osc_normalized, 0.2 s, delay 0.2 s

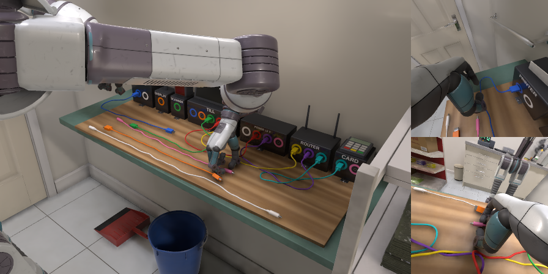R 592 -254 10, -6 -28 -96, -98 17 1, 9, tips 25 38 133, 26 79 135, 9 54 93. L 630 354 110, 27 5 -96, 12 -99 -2, 13, tips 24 -35 133, 26 -82 135, 9 -54 93. Base. Camera -223 -839 730, 66 55 -51, 64 -77 0

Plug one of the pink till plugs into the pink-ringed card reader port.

[-0.003, -0.005, 0.003, 0.001, -0.001, 0.109, 0.97, 0.003, 0.009, 0.000, 0.003, -0.009, 0.000, 0.000, 0.000, 0.000, 0.000, 0.000, 0.000, 0.000, 0.000, 0.000, 0.78, 0.000, 0.000, 0.000, 0.000, 0.000, 0.000, 0.000, 0.000, 0.000, 0.000, 0.000, 0.000]
